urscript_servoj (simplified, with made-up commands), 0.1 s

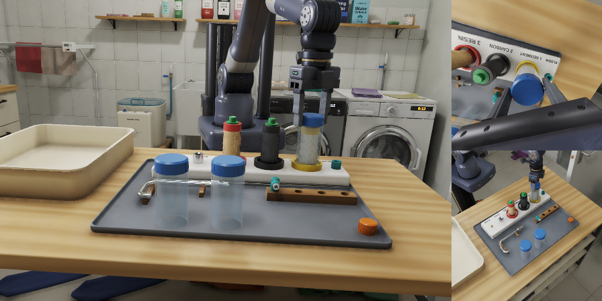R joints -5 41 63 0 75 168, 595 47 154, 0 0 -100, -28 96 0, 64. Torso joints 513. Camera 1370 -334 318, -93 22 -28, 22 98 3
servoj([-0.0847, 0.7210, 1.1042, 0.0024, 1.3152, 2.9409])
rq_move(107)
set_torso([0.513])

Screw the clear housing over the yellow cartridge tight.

servoj([-0.0846, 0.7220, 1.1026, 0.0019, 1.3188, 2.9355])
rq_move(99)
